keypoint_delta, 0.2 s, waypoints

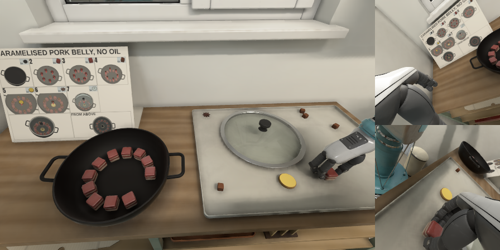R 394 414 266, 14 99 0, -99 14 -5, 28, tips 15 25 125, 21 67 126, 4 68 125. L -414 173 15, 0 100 0, 43 0 -90, 96, tips 15 12 123, 21 -106 124, 4 -106 125. Base. Head -26 42. Camera 437, 0 66 75, 100 0 0

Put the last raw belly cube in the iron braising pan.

R500499500485503499516498501t500502500i500498500m500498500 E501500
